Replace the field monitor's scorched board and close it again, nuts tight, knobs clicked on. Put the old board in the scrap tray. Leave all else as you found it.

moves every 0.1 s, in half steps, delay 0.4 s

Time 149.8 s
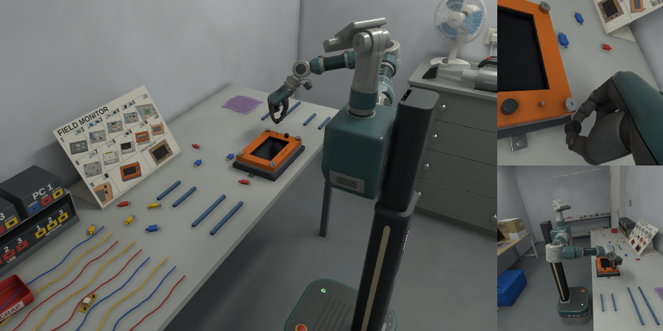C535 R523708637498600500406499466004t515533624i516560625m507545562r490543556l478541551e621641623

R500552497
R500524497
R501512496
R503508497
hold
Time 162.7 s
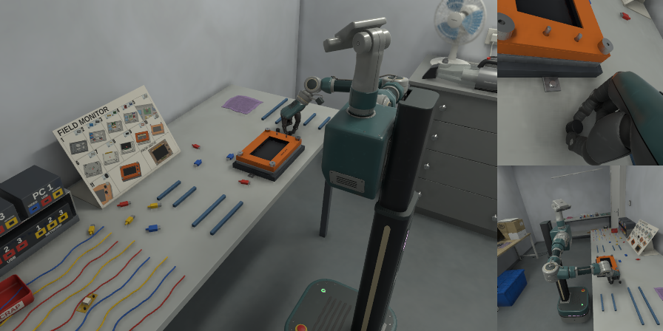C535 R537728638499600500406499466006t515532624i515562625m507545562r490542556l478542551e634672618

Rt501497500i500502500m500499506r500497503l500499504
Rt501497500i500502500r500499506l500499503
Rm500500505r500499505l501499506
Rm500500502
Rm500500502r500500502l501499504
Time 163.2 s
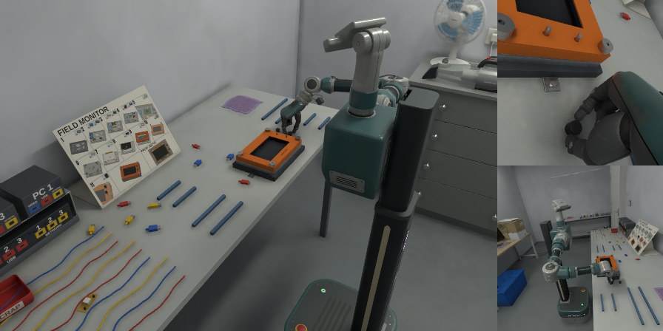C535 R537728638499600500406499466011t515528624i515566625m507544565r490541558l478541553e634672618

Rm500500502r500500502
Rr500500502
Rm500500502r500500502
R500496497m499500502e499494501
R500488497m499500502e500486500
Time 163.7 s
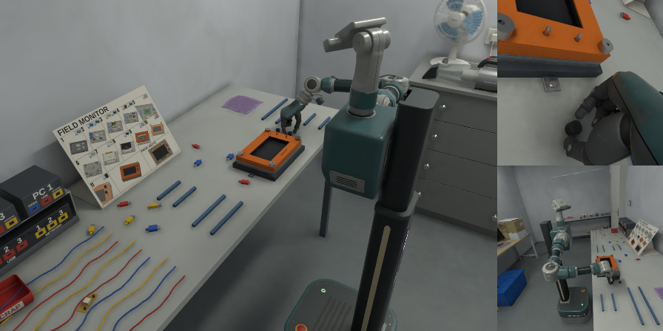C535 R537728638499600500406499466014t515527624i515568625m507543571r490540564l479539559e634672618

R501478499m500500502e500478500
R503468497e501470499
R501456496e500460500
R500446497e500454500
R500444497e500452500
R500446497e500454500
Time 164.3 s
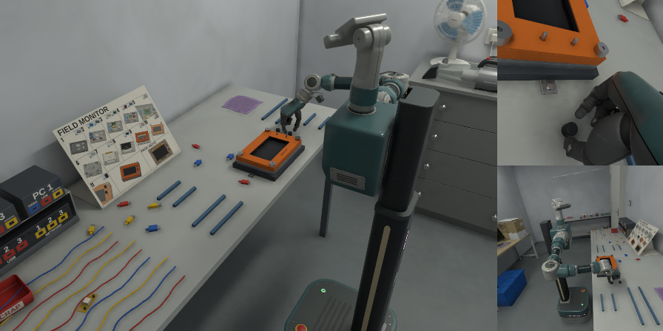C535 R537722638499600500406499467014t515527624i516568625m506543574r490540566l479539560e634667618

R501452496e501458499
R503456497e501460499
R501456499e500460500
R500458497e500462500
R500460497e500464500
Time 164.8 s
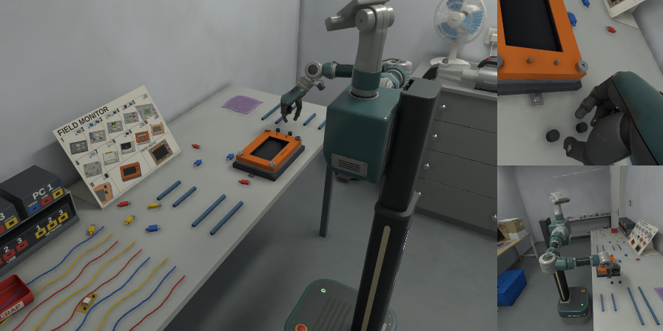C535 R537710638499600500406499466014t515527624i516568625m507543574r490540566l479539560e634654618

R500462497e500466500
R500464497e500470500
R500468497e501472499
R503464497e501468499
R501462499e501466499
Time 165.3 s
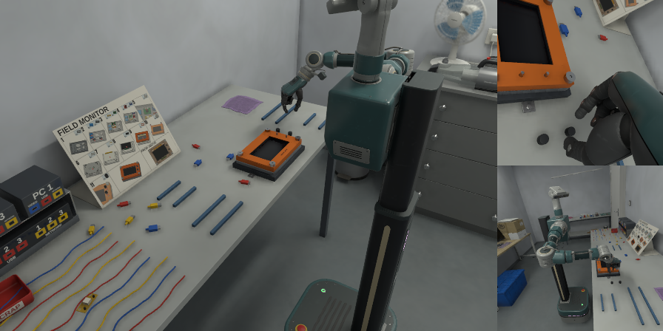C535 R537699638499600500406499466014t515527624i516568625m507543574r490540566l479539560e634644618

R501462496e501466499
R500464497e499466499
R500458497e500462500
R500462497e500466500
R501466496e501470499
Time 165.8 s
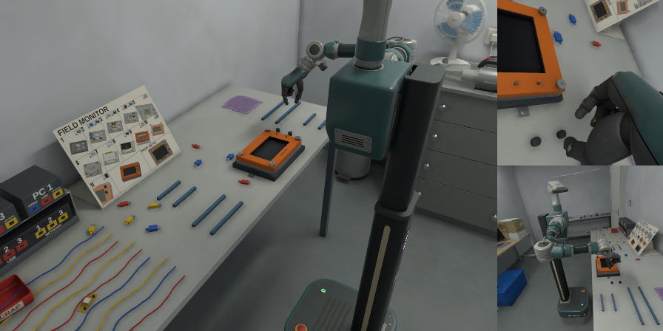C535 R537689638499600500406499466014t515527624i516568625m507543574r490540566l479539560e634634618

R501468496e499470499
R500472497e499470499
R500484497
hold
hold
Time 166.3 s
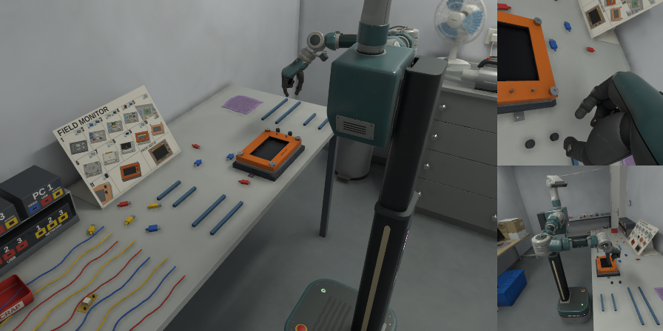C535 R537680638499600500406499466014t515527624i516568625m507543574r490540566l479539560e634625618

Rt500498501i500502501m500500501
Rt499491502i500510502m499501509
Rt499479502i502521502m498508529
Rt500469500i505529499m497534546
Rt501471497i506525497m500554538
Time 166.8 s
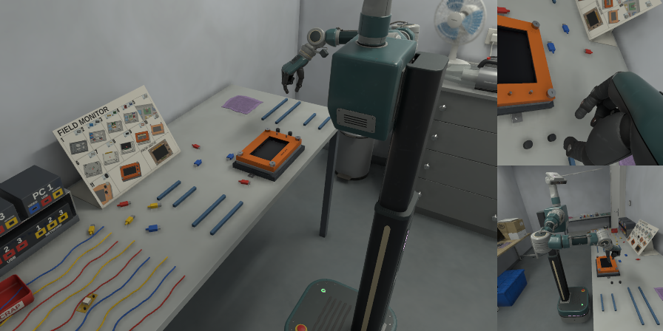C535 R537679638499600500406499467016t515525624i516570626m506543575r490540566l479539560e634622618

Ri506516497m501552519
Rm503531503
hold
hold
R472498480500526500500t500509501i500495501m500494500
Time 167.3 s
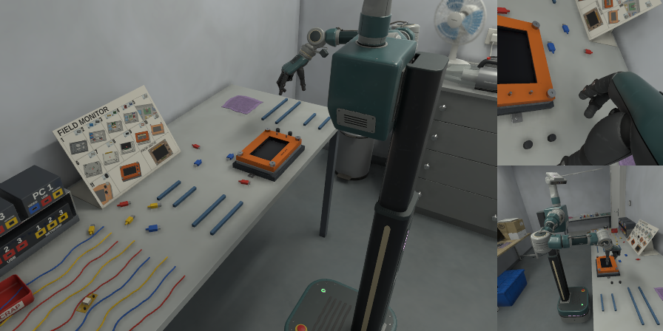C535 R537679638499600500406499466096t515489623i523605624m505599626r490540566l479539560e634622618

R444498464500552500500t500515501i500490501m500488500
R429498453500564500500t500515501i500488501m500488500
R426498453501566501500t500513500i500488500m500488500
R426502453501566501500t500513500i500489500m500488500
R436522460501574501500t500514500i500489500m500488500
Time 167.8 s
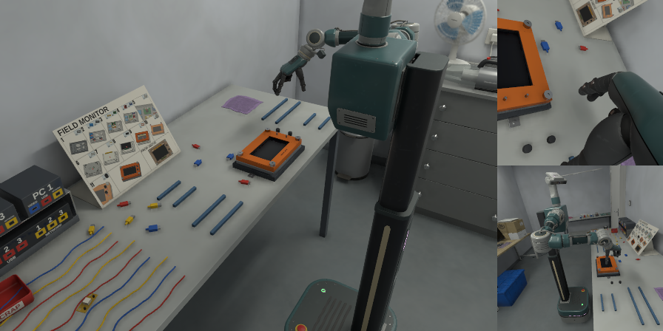C535 R530679634500600500401500490082t515499624i523597626m506596625r490540566l479539560e633621619

R449552469501586501500t500513500i500489500m500488500
R467580480501594501500t500510500i500489500m500488500
R485598489501598501500t500502500i500489500m500495500
R497602494501592501500t500502500i500495500m500495500
R503598497501584499500m500498500
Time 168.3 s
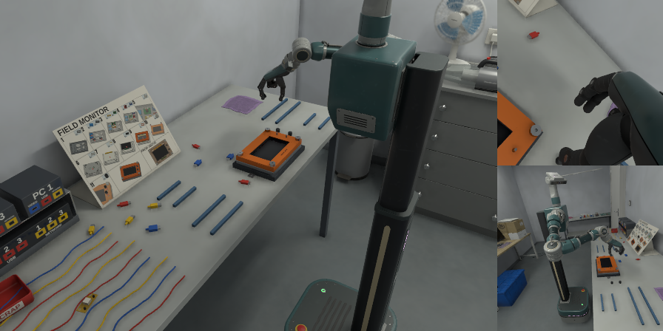C535 R514687624500600500417500556043t515519624i523579626m506578625r490540566l479539560e619647616

R504574498501560499500t500499500i500499500m500499500
R506544500501532499500t500501500i500498500m500499500
R507522501t500505499i500495499m500497499r500500499l500500499
R506508500t500501500i500499500m500499500r500500501l499500500
Rr500500501l500500501
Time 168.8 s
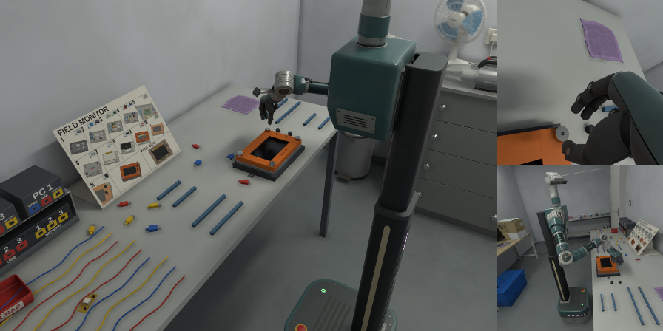C535 R512709624499600500472500596035t515522624i523571626m506572625r490540566l479539560e603671601

Rt500499500l500500501
hold
R500504497
R501512499500502500500
R503516497
R501514496
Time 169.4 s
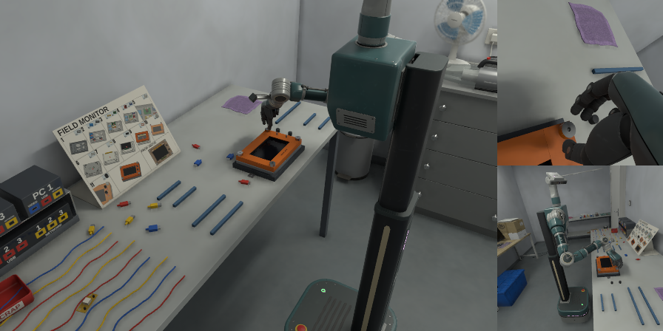C535 R513711624500600500474500597031t515524624i523570626m506570625r490540566l479539560e603673600

R500512497
R500512497
hold
hold
R501500499i500498500m500499500
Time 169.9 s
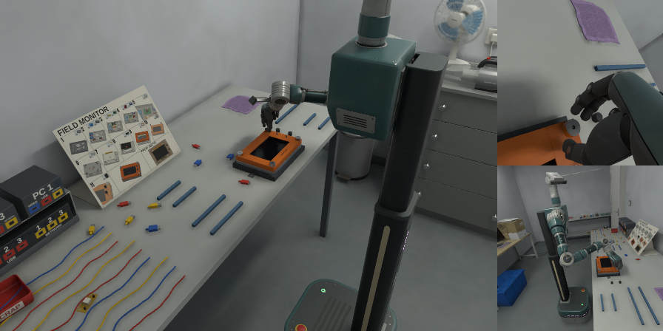C535 R513715624500600500475500597031t515524624i523570626m506570625r490540566l478539560e603674599

Rt500504500i500494500m500495500
hold
Rt500504500i500494500m500495500
Rt500503500i500494500m500495500
Rt499503500i500494500m500495500
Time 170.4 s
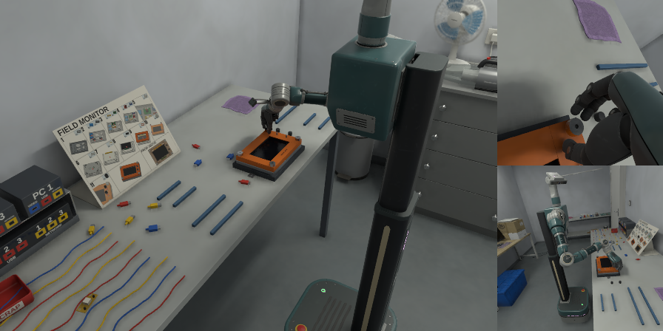C535 R513716624500600500475500597028t515524624i523567626m506569625r490540566l478539560e603674598

Rt499503500i500499499m500495500
R501498496t500504500i500500499m500499500
Rt500501500i500495499m500499499
Rt501507498i499491498m500495497r500500498l500500498
Rt501513496i498488497m500491496r500500497l501500497
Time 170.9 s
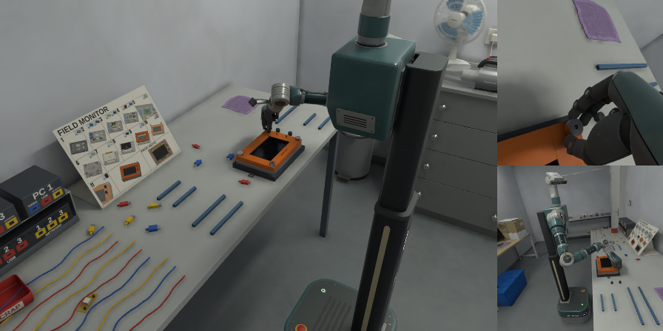C535 R513716624500600500475500597016t515531624i524562626m506562626r490540566l478539560e603674598

Rt502516495i498488496m499490496r500500497
Rr500500497l501501497
Rm499492497r500500497
Ri497489496r500500497l500500498
Rr500500497l500500498
hold
R501498496499498499500r500501497l500501498
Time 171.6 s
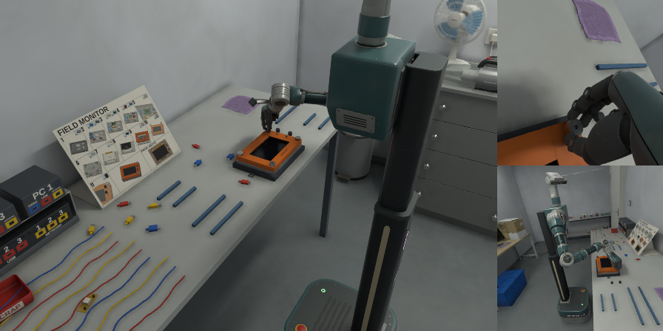C535 R513716624500600500475500597013t515532624i525560626m506560625r491540561l479540555e603674598

R501498496499466499500
R501500496500422500500
R503498497500396500500r499501499l500501498e573414560
R503500494500388500500
R501500496500396500500
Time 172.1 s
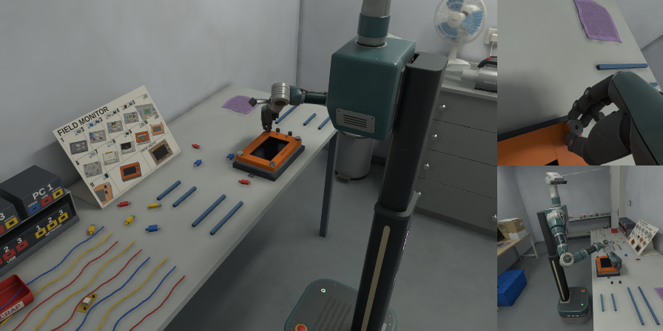C535 R513716624500600500459501591013t515532624i524560626m506560625r491541558l479540553e605672600

R501498496499408501500t501515495r500501499e512410558
R501500496497416500500e494408557
R504500498499424501500e482426543
R504498498499432501500
R503500500500434500500
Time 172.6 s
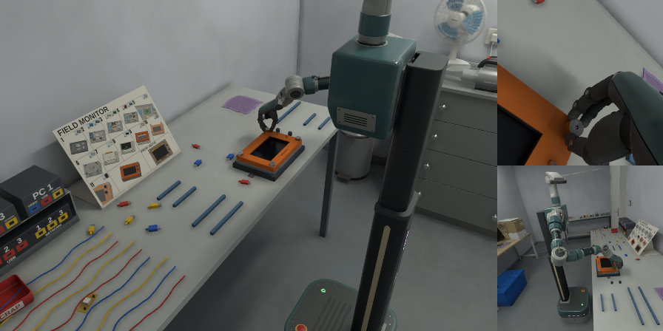C535 R512715624501600500403500523013t515531624i524560626m505560625r490542556l478541551e616650615

R503500500500430500500
R503498500500420500500
R501500499500414500500
R500500500499404499500e421524500
R500500500499392499500
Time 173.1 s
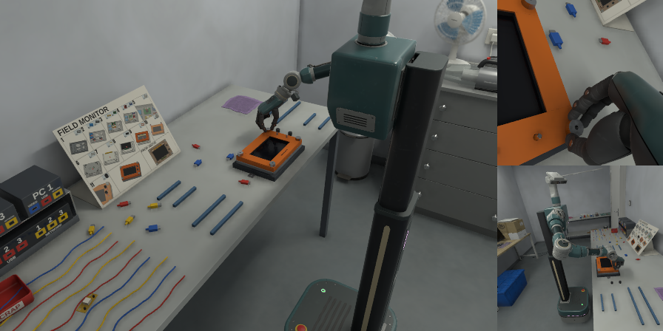C535 R512715624500600500406500466013t515531624i524560626m505560625r490542556l478541551e611641621

R500500500501386499500
R501498499501386499500
R501498499501386499500
R500498497501386499500e396488485
R499498499501386499500t500516495m501495498r500501500
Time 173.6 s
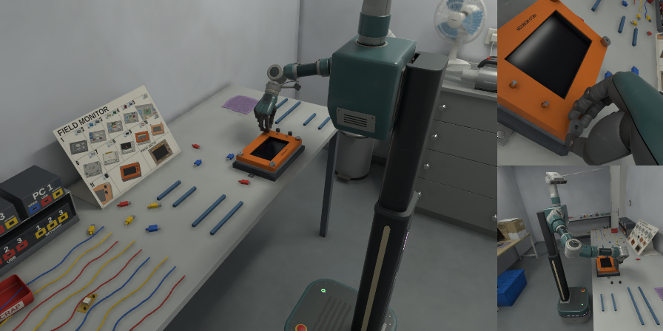C535 R512715624498600500478499402013t516531624i524560626m505559625r490542556l478541551e590647620

R499498499501386499500t499513496i498491497
R499498499501386499500t500505499i499496499m500498499
R499498499503396500500t500499500i500501500m499500500r500499500e460474499
R501498499503468500500t500499500m499501500
R501498499503554500500t500498500i500501500m500502500
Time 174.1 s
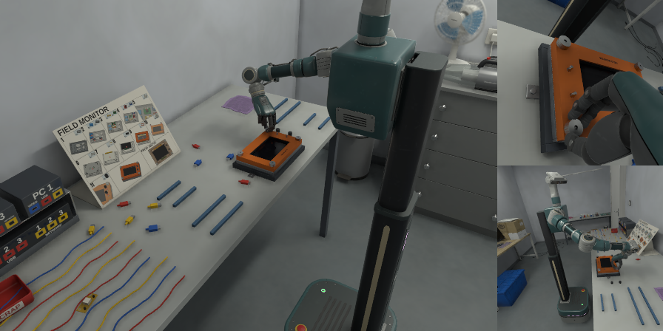C535 R512715624498600498572500431013t515531624i524560626m506559625r490543556l478541551e567645616

R503500500501602499500t500497500i500501500m500502500e527510506
R503500500501612499500t500496500i500503500m500503500
R503500497500614500500t500498500
R501500496501614501500t500501500
R503498497501614501500t500501500
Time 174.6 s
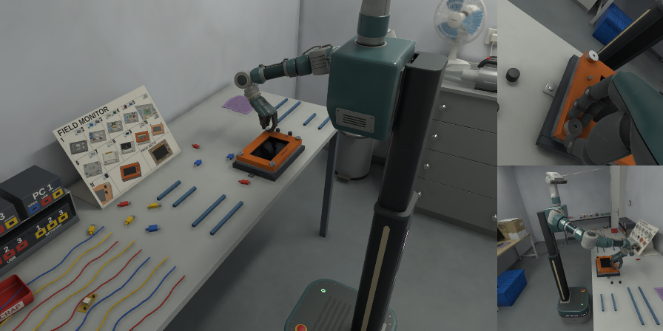C535 R512715624499600499567500426019t516529624i524563626m506562625r490542556l478541551e566643617

R503498497501614501500i500501500
R503500497501612501500i500501500m500501500
R501500496501612501500i500503500r500500502l500499501e602482505
R501498496500604503500m500501500
R501500496501594501500i500503500m500501500l500500501
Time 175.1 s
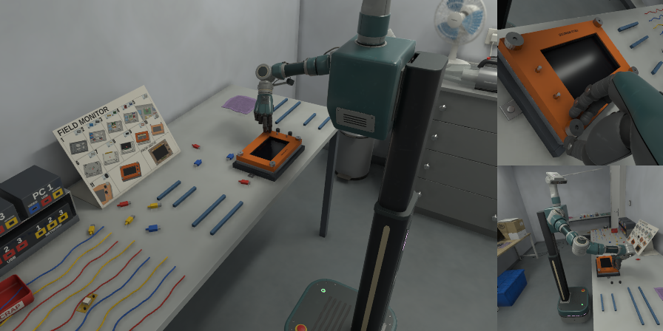C535 R512715624500600500470500404022t516528624i524565626m505564625r490542556l478541551e589645621

R498500496501584501500r500500501l501500501
R500498494501574501500i499500500l501500501
R501498493500568503500
R500498492500564503500r500499501l500500501e525510491
R497498492500568500500e522542477
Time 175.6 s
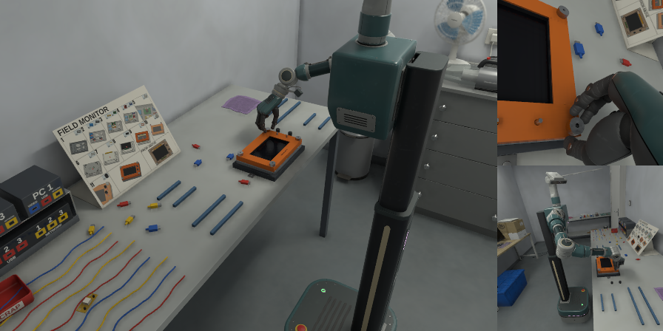C535 R513715625500600500404500471024t516527624i524568626m506566625r490542558l478541552e609639622

R497500494500574500500i501499500m500501500r500500502l500498502e520570461
R497498497501580501500m501501500r500500504l501498503e512588449
R501498499503592500500l501498503
R501498501501606499500t499501500i500496499m501498500r500499505l500500505
R499498501501612499500t499504500i500493499m500495500
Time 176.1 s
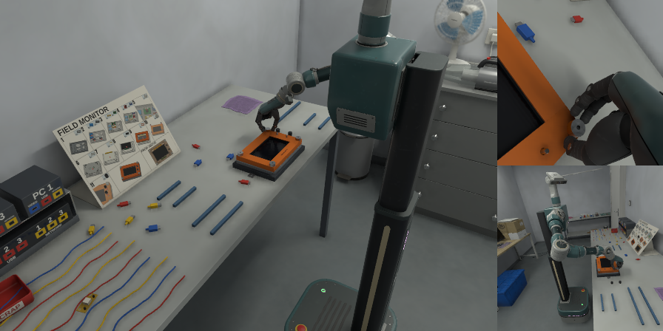C535 R512715624500600500405500533024t516527624i524567626m506566625r490541560l478539554e616645618

R497500497501610499500i500494500m500495500l500501502
R498498496501574499500t500504500i500496500m500495500
R500498494501530499500t500499500m500500499
R503500497t501505499i499498499m500496498r500500499
Rt502512497i498495498m499493497r500500497l500500497
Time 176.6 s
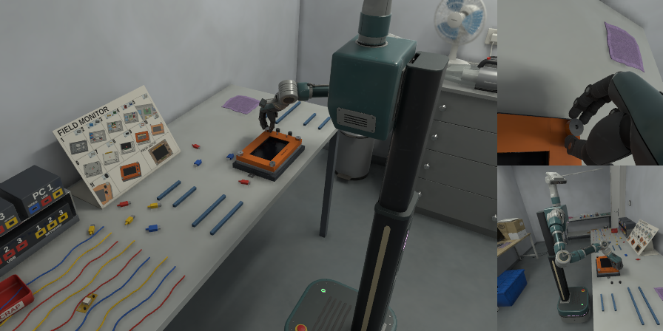C535 R513715624500600499462500593017t515530624i524561625m506563626r491540566l479539560e606669602

R501500496500494500500t502513496i498494498m499492497l501500497
R503500497500458500500t501514496i499493498m499492497r500500497
R503500497500416500500t500509497i499494498m500494498r500500497l501501497
R503500497500392500500t500510497
R503500497499388499500t499512496i499493497m500494497r500500497l500500498
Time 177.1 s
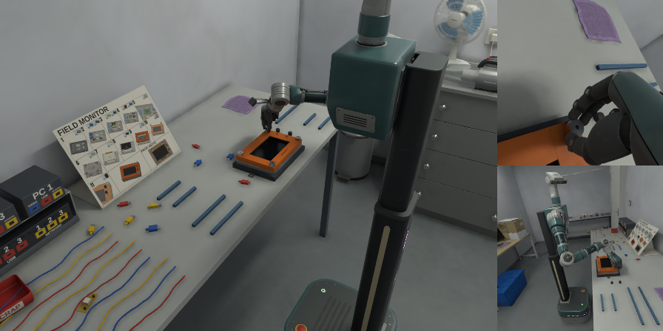C535 R512715624500600500470500595013t515533624i523560625m506562625r491540563l479539557e603672600

R501500496499400499500t499513495m500493497r499500497l500500498e528404558
R501500496499412501500t499514495i498492497m500492497l500500498e505404556
R503500497499420501500i498493498r500501498l500501498e488410551
R504498498499428501500e480430539
R503498500500436500500e477456525
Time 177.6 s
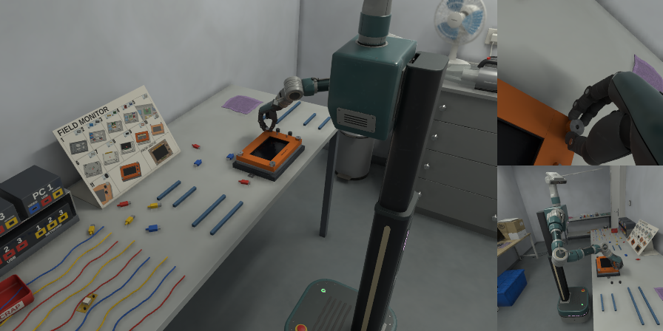C535 R513715624501600500409501542012t516533624i524559624m506562625r490540559l479540554e616652614

R501500501500438500500r499501499l500501499
R501500501500432500500
R500500500500422500500
R500500500500416500500t498514496r500502499
R500500500500406500500
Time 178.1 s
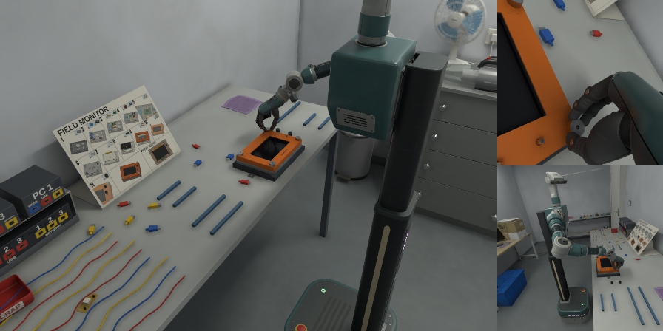C535 R513715624500600500402500479012t516533623i523560625m506562625r490541557l479541552e611637622

R499500499499394499500
R499500499499388499500
R499500499501386499500e385506491
R498500496501386499500
R498500496501386499500
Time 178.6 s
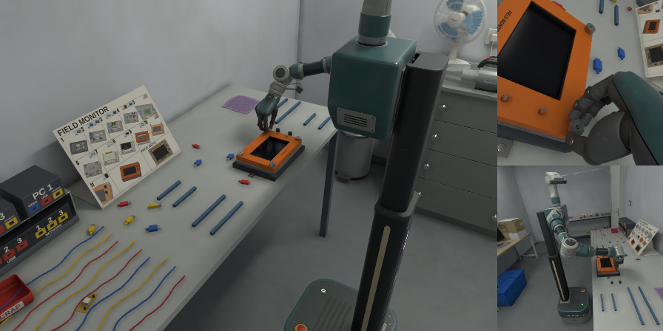C535 R513715624499600500447499415012t515533624i524560625m506562625r490543556l478542551e596644622

R498498496500386497500
R500498494501386496500t498512496i499494498m500493497
R500500494503386497500t499505499i500497499m500497499e442486487
R500498494501390499500t500499500i500501500m500501500
R500498494501458499500t500499500e477482501
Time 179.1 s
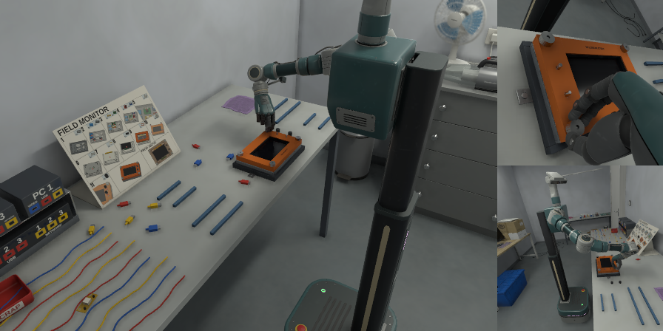C535 R512715624498600499545500411012t515533624i523560625m506562625r490543556l478542551e570644618

R501500496501546499500t500499500i500502500m500502500
R503500497501600499500t500499500i500502500m500503500
R504500496500612500500t500497500i499503500m500503500e547512511
R504498496500612500500
R503498497500612500500i500502500r500500501l500500501
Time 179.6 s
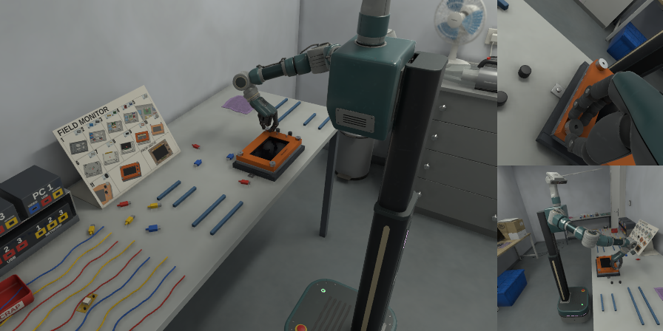C535 R512715624499600500581501442016t515531624i524562625m506563625r490543556l478542551e563640617

R503500497499614501500i500502500r500498504l500500503
R503498497500614503500t500499500r500499503l500499503
R501498496501612501500i500501500m501501500r500498506l501498505
R501498496501612501500r500500504l500499503e602480508
R500498494501604501500r500500504l500500503
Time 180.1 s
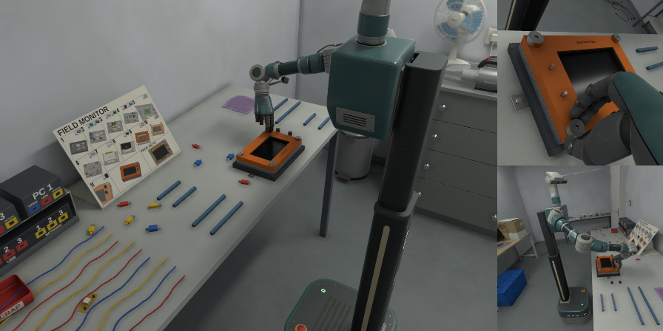C535 R512715624500600499493499400022t515528624i523565625m506566625r490542558l478542552e582643621

R503498494501592501500r500500502l500500502
R503498494501582501500r500500502
R500498494500572503500
R498498493500564503500r500499501l501500501
R500498492499562501500r500499501e522502494
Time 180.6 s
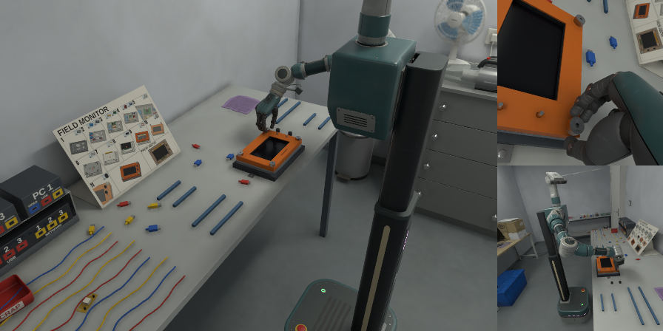C535 R513715625501600500414501449024t515527624i523566625m507567625r490541564l478540558e606638623

R501498493500562500500e523526484
R500498494500566500500l500499501e522550474
R498498496501572501500e517570464
R499500499501580501500e506584456
R500500500501596499500
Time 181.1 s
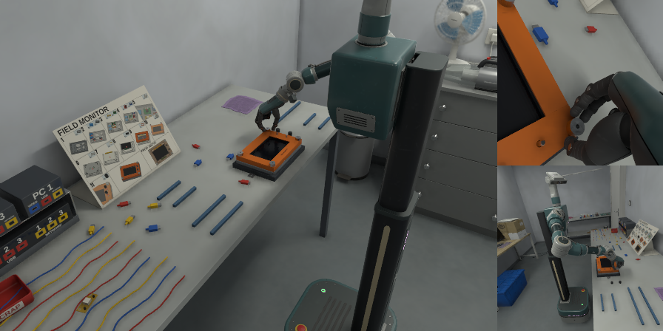C535 R513715624500600500400500507024t515527624i523566625m507567625r490540566l479540559e614637622

R499498499501608499500t500504500i500496500m500496500
R497498497503614500500m500495500
R497498497503598500500t500504500i500496500m500495500
R500500497501554499500t500503500i500495500m499500500
R501500496500518497500t500503500m500500499
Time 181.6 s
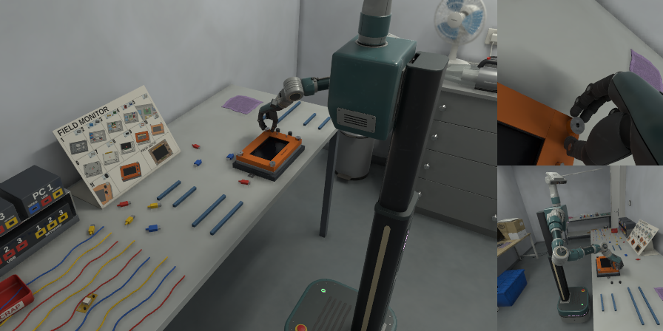C535 R513715624500600499443500582020t515529624i523564625m507565625r490540566l479539560e612659610

Rt500500499i500499500m500498499
Rt500506498i499497498m500495498r500500499l500500499
R503500497500482500500t501510497i499495498m500493498r500500497l501500497
R501500499500440500500t501512497i499493498m500493498e548452534
R503500497500404500500r500500497l501501497
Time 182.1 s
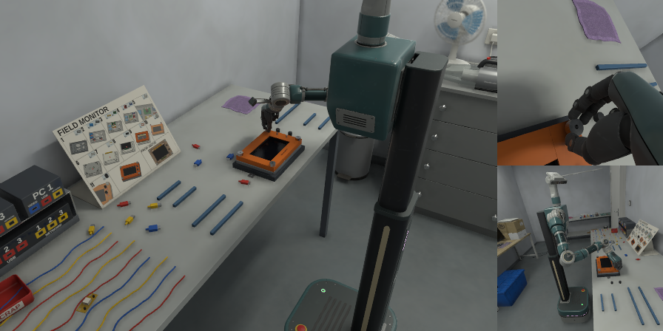C535 R513715624500600500475500597016t515532624i524562626m506564625r490540566l479539560e603669603

R503500497500388500500t501513496m499493498r500500497l501501497
R503500497499392499500t500514495i498492497m499493497r500500497
R501500496497406500500t500515495m500492497r500500497l500500498e517410549
R501500496499418501500t500514495i498491497r500500497l500500498e496410548
R503500497499426501500l500500498e484422540
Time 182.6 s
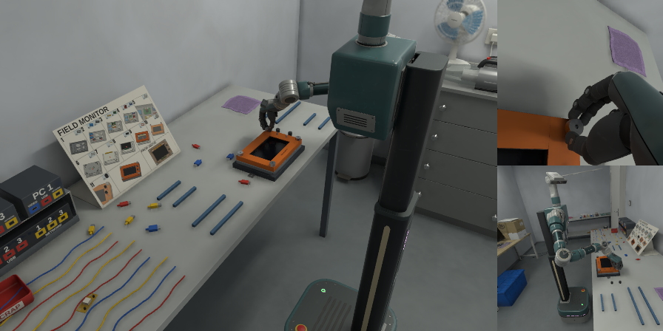C535 R513715624500600500426500567013t516534624i524561625m506562625r490540562l479540556e614656612

R503500500499434501500e477446528
R503500500500438500500t502515495r500501499l500501499
R503500500500438500500
R501500499500432500500
R501500499500424500500r499501499l500501499e460520501
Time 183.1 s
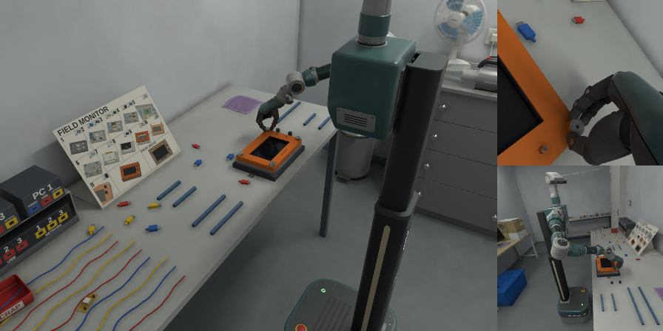C535 R513715624500600500400500499012t515534624i524560625m506562625r491540558l479540552e613636622

R500500497500416500500
R500500497499406499500
R500500497499394499500t500514495r500502499
R500500497499386499500e391518491
R500500497501386499500
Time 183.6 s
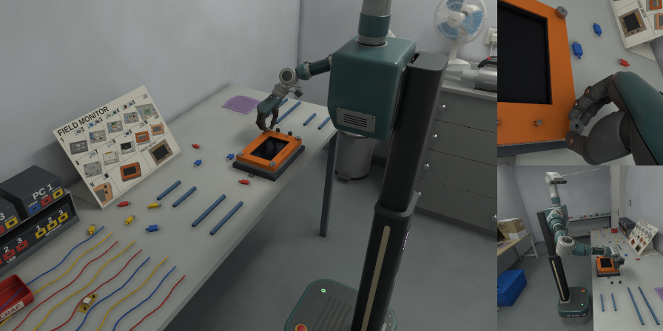C535 R512715625499600500421500439012t516534624i524561625m506562625r490541557l478541551e604638623

R501500496501386499500
R501500496501386499500
R501500496500386497500
R501498496501386496500t500512496i499494498m500495498e423488480
R501498496503386497500t500505499i500498499m500498499
